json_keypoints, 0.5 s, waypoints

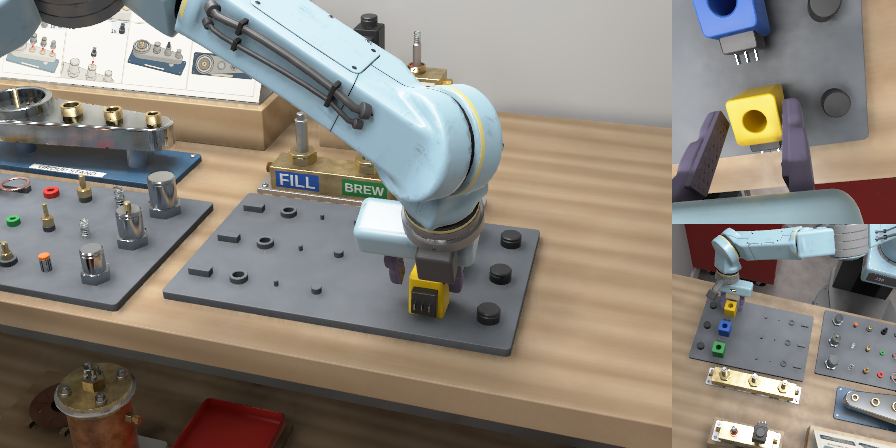R 453 -533 47, 43 1 -90, 3 -100 0, 45. Camera -237 -680 496, 82 31 -49, 34 -94 -3
{"arm": {"points": [400.8, -534.6, 154.8, 451.6, -500.9, 46.5, 453.4, -565.4, 46.5]}}

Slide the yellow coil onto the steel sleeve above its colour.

{"arm": {"points": [400.4, -532.8, 154.0, 451.5, -507.3, 45.7, 452.8, -555.9, 45.7]}}
